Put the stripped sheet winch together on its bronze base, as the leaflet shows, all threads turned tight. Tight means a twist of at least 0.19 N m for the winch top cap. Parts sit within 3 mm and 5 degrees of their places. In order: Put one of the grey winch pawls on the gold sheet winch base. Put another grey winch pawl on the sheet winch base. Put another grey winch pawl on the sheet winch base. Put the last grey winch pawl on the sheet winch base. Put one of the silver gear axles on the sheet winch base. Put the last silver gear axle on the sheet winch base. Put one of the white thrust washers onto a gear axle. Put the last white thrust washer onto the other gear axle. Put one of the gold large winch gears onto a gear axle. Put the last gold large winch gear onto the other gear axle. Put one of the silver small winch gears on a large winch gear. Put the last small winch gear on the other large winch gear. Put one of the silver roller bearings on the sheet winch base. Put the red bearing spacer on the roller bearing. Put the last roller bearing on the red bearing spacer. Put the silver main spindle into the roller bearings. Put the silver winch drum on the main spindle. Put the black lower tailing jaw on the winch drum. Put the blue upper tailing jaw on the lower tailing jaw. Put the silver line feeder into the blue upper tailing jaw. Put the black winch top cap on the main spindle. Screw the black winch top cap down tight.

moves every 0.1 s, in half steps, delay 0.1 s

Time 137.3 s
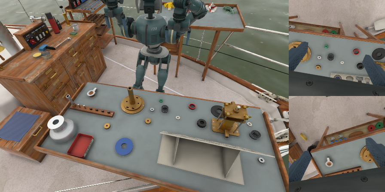C548 R448611507500600500594500467110e424581575 L542616459500600500594500466110e584593513

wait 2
R500502500e496494503 L500502500e505496498
Re494486504 Le512490499
Re491478505 Le514482498
Re488472505 Le516478499
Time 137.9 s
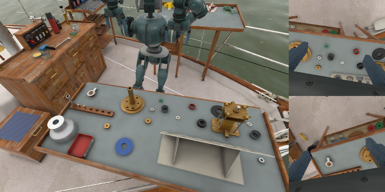C548 R448612507500600500594500467110e424579575 L542616459500600500594500466110e585592513

Re487468505 Le519474498
Re487466505 Le519472498
Re487464505 Le519472498
Re487462503 Le519470498
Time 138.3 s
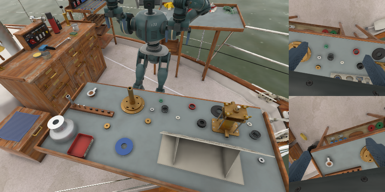C548 R448612507500600500594500467110e421573576 L542616459500600500594500466110e588586513

Re488464501 Le517472497
Re488466501 Le515474496
Re491470500 L500500500e513476497
Re492474498 Le510478498
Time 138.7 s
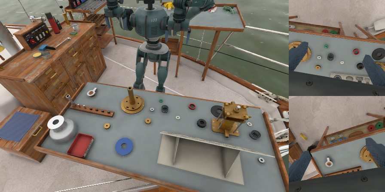C548 R448612507500600500594500467110e419565576 L542616459500600500594500466110e592581512

Re494480499 Le508484497
R500498500 L500498500
hold
hold
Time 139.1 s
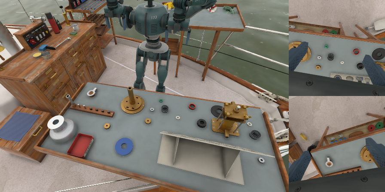C548 R448612507500600500594500467110e418561576 L542616459500600500594500466110e593577512

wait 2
L500500500
hold
L498502499499498502500
L496502496496496503500
L493504492494494504500
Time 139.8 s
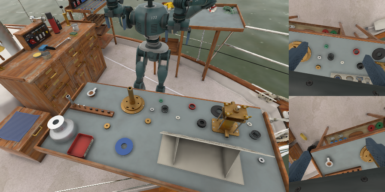C548 R448611507500600500594500467110e418561576 L542616459500600500594500466110e593577512

L488504488493490505500
L487506487491486509500e504494504
L482506482488484510500e505492507
L480506481485484513500e507494508
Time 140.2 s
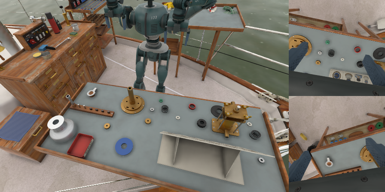C548 R448611507500600500594500467110e418561576 L540617457496600495596503473110e594577512

L477506480484482514500e507498508
L473506478484478519500e509500509
L470504474485476522500e509500509
L469502473483474525500e511498510
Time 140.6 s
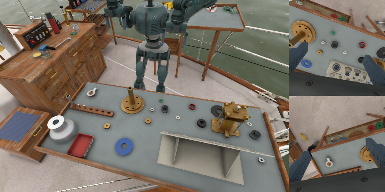C548 R448612507500600500594500467110e418561576 L535618453487598483598511485110e595576514

L466500474484474528500e513498511
L463498475484474532500e512498512
L461494476485474535500e512500512
L458490477485474539500e513500513
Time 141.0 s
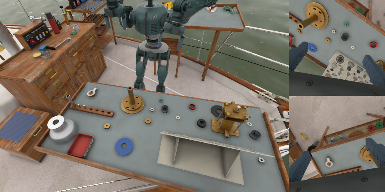C548 R448611507500600500594500467110e418560576 L528619447473591468595530502110e597576516

L459484480486474542500e515500514
L461478480484476546500e517500515
L462472481483482547500e519502516
L468466484480488546500
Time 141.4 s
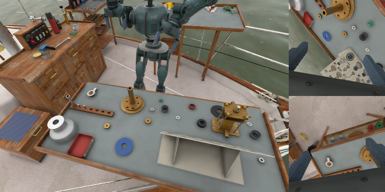C548 R448611507500600500594500467110e418560576 L519616443455575452581557514110e600576519

L474456485474496543500
L484446488462506537500
L493434492443518525500
R500500500 L502428501424528509500
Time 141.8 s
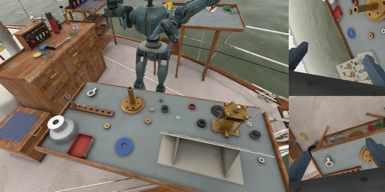C548 R448611507500600500594500467110e418560576 L513607439437548439559581503110e605577522

L510428512410534493500
L514436522403532479500e541536516
L514448531398528472500e535534515
L510460543394528466500e533536514
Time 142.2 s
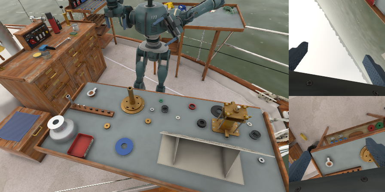C548 R448611507500600500594500467110e417560576 L515592441423510437554563444110e614584525

L509472554394526466500e533542510
L506484565393524465500
L502498572392524466500
L499514578393524467500
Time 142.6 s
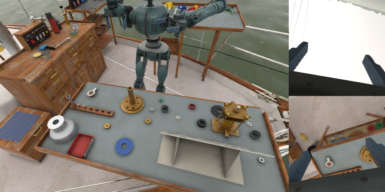C548 R448611507500600500594500467110e417560576 L517586452411487455546490412110e621593528

L499526584395524468500
L501540588398526472500
L502554590397530474500
L505566585401530475500
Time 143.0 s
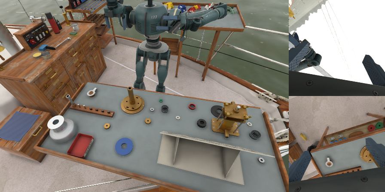C548 R448611507500600500594500467110e417560576 L517591470403484484522422441110e626602529

L506576583402532478500
L510582579407534481500
L514590572410536482500
L517594564414538484500
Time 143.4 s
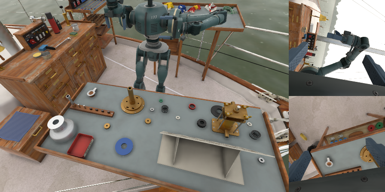C548 R448611507500600500594500467110e417560576 L519606487401499514502400505110e629612530

L522596555419538484500
L526596546423538484500
L528594538427540486500e502542496
L530592530433540487500e498538495
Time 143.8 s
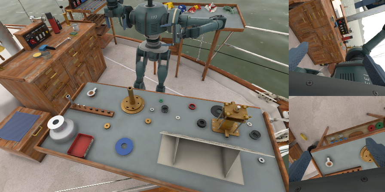C548 R448611507500600500594500467110e417560576 L523626499409524533501421561110e630622529

L531586522440538486500e498536495
L532582516443538485500e496532494
L532574512448538488500e495528493
L530570506453536488500e497528496
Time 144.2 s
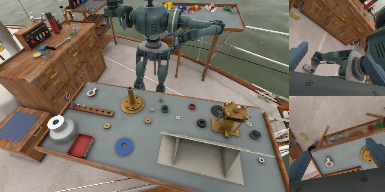C548 R448611507500600500594500467110e417560576 L529644504423550540517455588110e629630528

L530562502459534489500e496530496
L529554496463532489500e495524493
L525548495468528488500e495518493
L523542494470524488500e496518496
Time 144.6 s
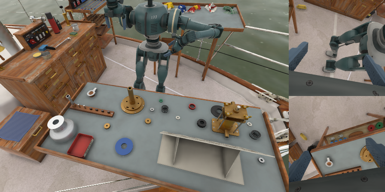C548 R448611507500600500594500467110e417560576 L535657504438568539537482591110e628635527

L521534495474522489500e494516495
L517528493479520492500e496516496
L514522494486516493500e497516496
L512518493487512494500e496510496
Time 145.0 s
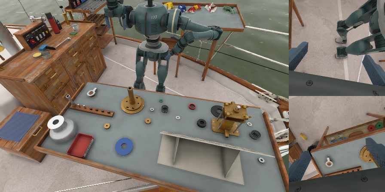C548 R448611507500600500594500467110e417560576 L539665503449579535551496586110e627639526

L509514495491508496500e498506499
L505508498495506497500
hold
hold
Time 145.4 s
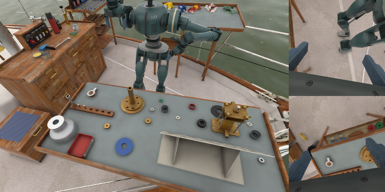C548 R448611507500600500594500467110e417560576 L541668502454583532557500582110e627641525

hold
B503499500
B510496501
B520491503
B530487505
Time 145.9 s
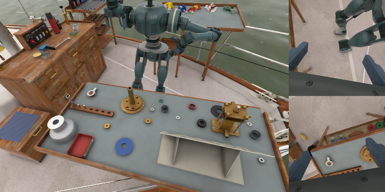C548 R447611507500600500594500467110e416560575 L541668501454583532557500582110e626641524

B539483506
B547480507
B554478508
B560476509
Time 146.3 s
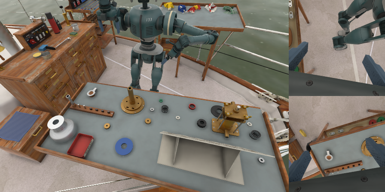C548 R437611493500600500595500468110e405560561 L531668489454583531556500583110e616641514

B563474509
B564473509
B564473509
B562474509
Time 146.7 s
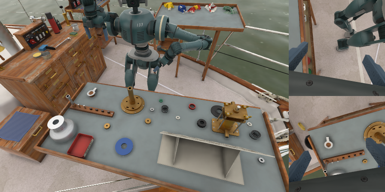C548 R420611470500600500596500471110e387560538 L514668469453583530554500584110e599641496

B559475509
B554477508
B548480507
B540483506
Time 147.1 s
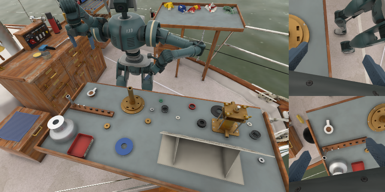C548 R405612448501600500596500473110e370560514 L499668449452583529552499586110e583641478

B531487505
B522491503
B512495501
hold
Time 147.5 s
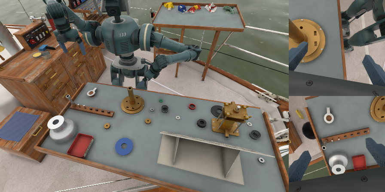C548 R397612435501600500597500475110e361560501 L491668437452583529550499586110e574641468

hold
hold
hold
hold
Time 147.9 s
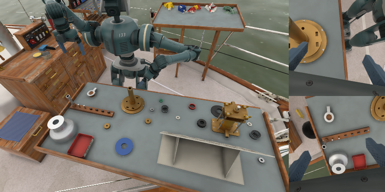C548 R397611435500600500597500475110e361560500 L490668437452583528550500586110e573641467

hold
hold
R505516494503510499500e499506484 L518500495500496500500e509486518
R513534487507518499500e497514470 L533500492500492500500e512494530
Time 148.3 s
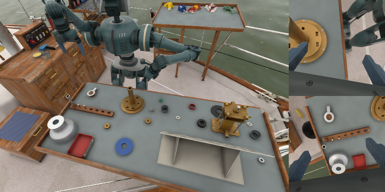C548 R396611435500600500597500475110e360560500 L490668437452583528550500586110e573641467

R519548480510524498485e495522455 L549500486500488500460e506536538
R522556478511530496500e492532449 L563500482500484500460e495574542
R523562476510534494469e487540445 L577502480500480500460e491578545
R526564475510534494500e487542445 L584502479501478498460e495552547
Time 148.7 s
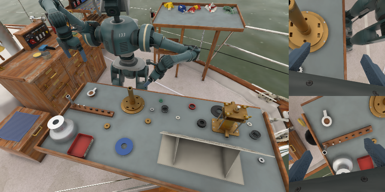C548 R400620431503600506591500459099e359565492 L500668434449583524543500590097e574647474

R526562475510532494470 L580502482501478498460e503518544
R526562475511534492500 L571500484501482498460e508496538
R524562474509534491470 L551500487500488500460e508488524
R524562474509534491500 L524500492498494499461
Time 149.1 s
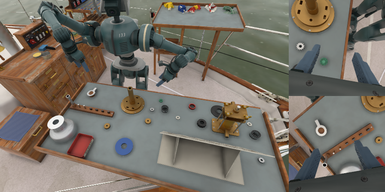C548 R405634426510599513578500438063e359572481 L516668430446583516529500596061e574653484

R524562474509534491471e501536462
R527562473507534490500e500536464
R528564471505534489486e497540465 L499500502
R527562473505534489500e492546467
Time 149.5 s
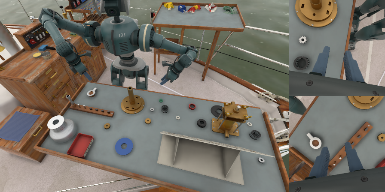C548 R410647420520597515560500420027e360579474 L519668429446583514526500597025e575653485

R525560472505534489500
R526562470505534489500
R526562470504534488500
R526562470502534487500
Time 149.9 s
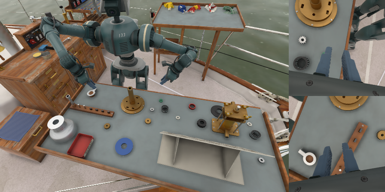C548 R416660414531594513539501408022e359588467 L519668429446583514526500597022e575653485

R526562470502534487500
R526562470502534487500
R527562469500534487500
R524560469500534487500e495546482
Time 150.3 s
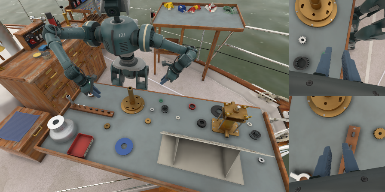C548 R422673408542591506514500401022e360596462 L519668429446583514526500597022e575653485

R524560469500534487500e497546483
R525560468497534487500
R524558469497532487500
R520554472496530489500
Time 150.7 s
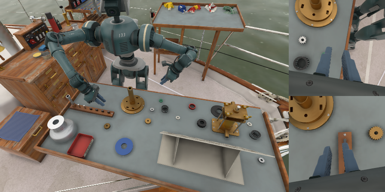C548 R427686401550586495489500401022e360605458 L519668429446583514526500597022e575653485

R515540478497522492500
hold
hold
hold
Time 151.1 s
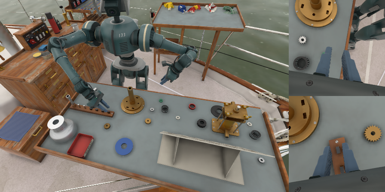C548 R430694396554583486474500403022e361611456 L519668429446583514526500597022e575653485

R500500500
R503508499
R509518500
R511526501500498500500
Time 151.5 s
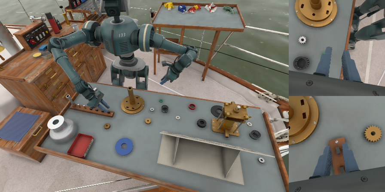C548 R431695396554583486474500403022e361611456 L519668429446583514526500597022e575653485

R507530499
R501528498
R498522499
R500514500
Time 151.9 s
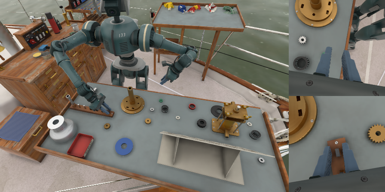C548 R432701396554583486475500403022e363615454 L519668429446583514526500597022e575653485

hold
R500500500
R500498500500500500478
hold
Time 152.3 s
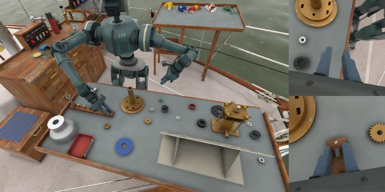C548 R432702396554583486475500403022e363616454 L519668429446583514526500597022e575653485

R500500500
hold
hold
hold
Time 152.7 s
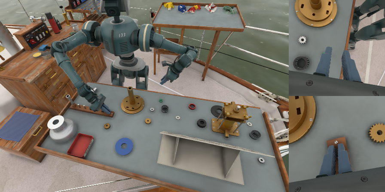C548 R432702396554583486475500403007e363616454 L519668429446583514526500597022e575653485

R500498500
R500482500
R502464501
R513460504
R529466510
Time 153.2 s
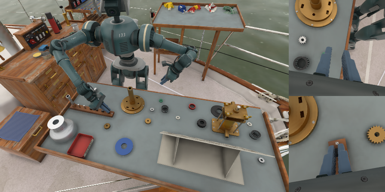C548 R432697396554583486475500403007e363614455 L519668429446583514526500597022e575653485

R555474516
R575480524
R588488530
R588494530e567472491
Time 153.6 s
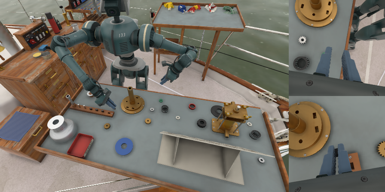C548 R445692400554583486475500403007e368608454 L519668429446583514526500597022e575653485

R581500527
R567508522
R547516514
R529520510
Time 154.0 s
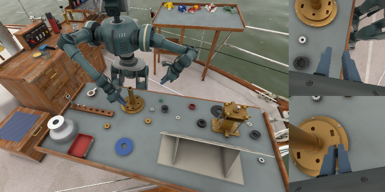C548 R460693406554583486475500403007e382604452 L519668429446583514526500597022e575653485

R513514504
R504506502
hold
hold
hold
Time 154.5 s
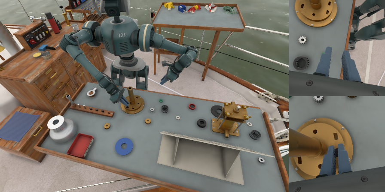C548 R463695407554583486475500403007e385605451 L519668429446583514526500597022e575653485

R500504500
R500510500
R502512501
R502512501
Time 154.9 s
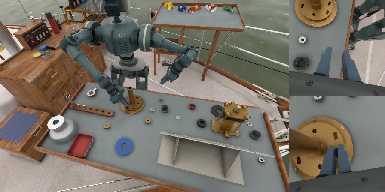C548 R463697407554583486475500403007e385606451 L519668429446583514526500597022e575653485

R500512500
R500512500
R500512500
R500512500
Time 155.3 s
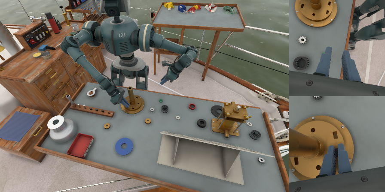C548 R463699407554583486475500403007e386608450 L519668429446583514526500597022e575653485

R500512500
R500512500
R500510500
hold
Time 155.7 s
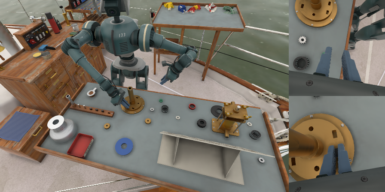C548 R463701407554583486475500403007e386610450 L519668429446583514526500597022e575653485

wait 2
L499500497
L496500498500502500500
L491498496500504500500
L485498495499506502500e499494484
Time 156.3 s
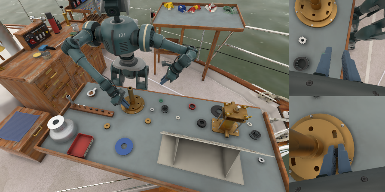C548 R463701407554583486475500403007e386610450 L519668429446583515527500596022e575652485

L479496494499508502500e497496479
L476496495499510502500e498492477
L472494493499512502500e498486472
L470494492498514499500e498482468
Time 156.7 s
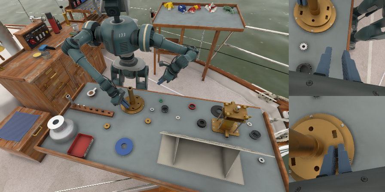C548 R463701407554583486475500403007e386610450 L514667428446583518533501594022e575651481

L470494492498514499500e498478468
L471494495498514499500e499476470
L473492496498514499500e499472470
L475492497499514497500e500470473
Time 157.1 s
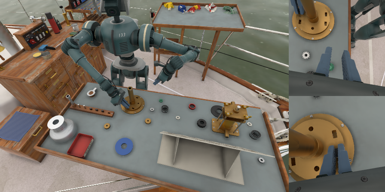C548 R463701407554583486475500403007e386610450 L508666427449583522543502590022e575646475

L479494497497512496500e499460475
L486494497498510495500e501458480
L492496498500506496500e502458487
L499496497500504496500e502458492
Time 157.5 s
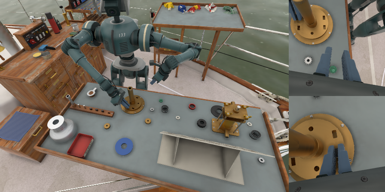C548 R463701407554583486475500403007e386610450 L504664427454585525550501586022e575638469

L505498498500502496500e504454500
L510498498500498496500e507456508
L515498501500494496500
Re499502497 L520498501500492496500e506460519
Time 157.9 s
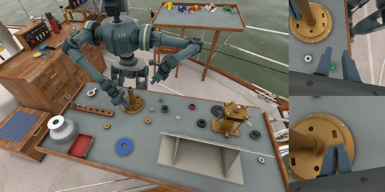C548 R463701407554583486475500403007e386610450 L505664426457587526550499586022e575629469

L523500503502492496500e506472523
L526500502501490498500e507476526
L528502503502488501500e508474533
L525502503501486503500e506482532
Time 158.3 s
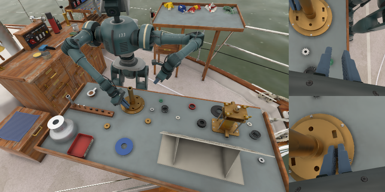C548 R463701407554583486475500403007e386610450 L510664427457587523544498590022e577622474

L525502503501486503500e507488535
L524504505500486504500e505494534
L521504506502488505500e507498535
L518504504502488505500e505500529
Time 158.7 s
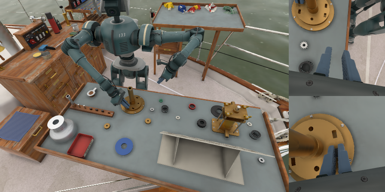C548 R463701407554583486475500403007e386610450 L515664428452586519535499594022e578619482

L516504504500490504500e503498526
L513506504500492504500e504502524
L509504504500492504500e502504519
L506502501500494504500
